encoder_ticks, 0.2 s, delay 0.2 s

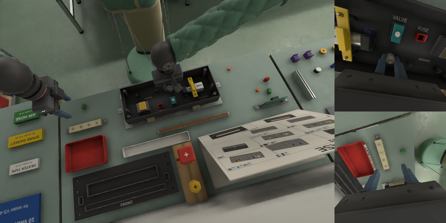R joints 94 44 -90 107 -87 92 -40, 753 -162 149, 0 0 -100, -97 -23 0, 60. L joints 107 50 -119 123 90 -71 85, 633 201 31, 0 0 -100, 23 -97 0, 22. Torso joints 569. Camera 975 241 665, -34 -7 -94, 1 100 -8
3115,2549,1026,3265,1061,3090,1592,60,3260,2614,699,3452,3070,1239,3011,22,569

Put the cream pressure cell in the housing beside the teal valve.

3115,2549,1026,3265,1061,3090,1592,60,3259,2613,699,3451,3070,1240,3009,35,569
